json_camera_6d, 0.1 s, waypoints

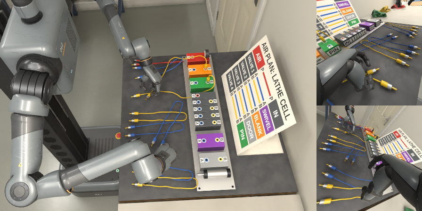R 16 210 1054, 4 54 84, 54 -72 43, 39, tips 17 9 116, 27 84 117, 6 44 75, -13 40 67. L -46 -60 1365, -26 78 57, -86 -45 22, 13, tips 17 -25 108, 26 -67 109, 6 -43 75, -13 -41 67. Base. Camera 1137, -5 -54 -84
{"right": {"position": [0.016, 0.210, 1.054], "rotation": [-0.839, -0.442, 0.317, 0.543, -0.719, 0.433], "gripper": 0.039, "thumb": [0.017, 0.009, 0.116], "index": [0.027, 0.084, 0.117], "middle": [0.006, 0.044, 0.075], "ring": [-0.013, 0.040, 0.067]}, "left": {"position": [-0.046, -0.060, 1.365], "rotation": [-0.432, 0.430, -0.792, -0.863, -0.453, 0.225], "gripper": 0.013, "thumb": [0.017, -0.025, 0.108], "index": [0.026, -0.067, 0.109], "middle": [0.006, -0.043, 0.075], "ring": [-0.013, -0.041, 0.067]}, "base": [0.000, 0.000, 0.000]}

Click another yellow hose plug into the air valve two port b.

{"right": {"position": [0.017, 0.209, 1.054], "rotation": [-0.839, -0.442, 0.317, 0.543, -0.719, 0.433], "gripper": 0.039, "thumb": [0.017, 0.009, 0.116], "index": [0.027, 0.084, 0.117], "middle": [0.006, 0.044, 0.075], "ring": [-0.013, 0.040, 0.067]}, "left": {"position": [-0.044, -0.055, 1.369], "rotation": [-0.433, 0.438, -0.788, -0.863, -0.453, 0.223], "gripper": 0.013, "thumb": [0.017, -0.025, 0.108], "index": [0.026, -0.067, 0.109], "middle": [0.006, -0.043, 0.075], "ring": [-0.014, -0.041, 0.066]}, "base": [0.000, 0.000, 0.001]}
